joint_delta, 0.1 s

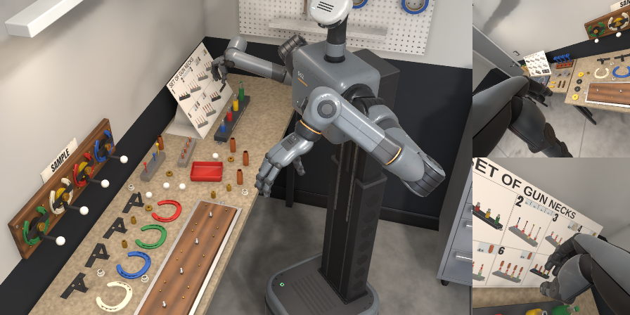R joints -35 19 51 117 21 -75 34, 149 -696 1074, -1 0 -100, 27 -96 0, 20, tips 17 28 124, 25 65 124, 6 65 124, -13 40 67. L joints 14 85 27 123 86 -96 34, 472 379 1432, 0 0 -100, -100 0 0, 96, tips 17 13 122, 29 -106 123, 6 -107 125, -18 -107 121. Torso joints 856. Base. Camera 1005 1250 2318, -33 -71 -63, -89 45 -3

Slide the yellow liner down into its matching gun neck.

R532521454521473466525499t500500500i500500500m500500500r500500500 L500500499501500501501500 B500500500
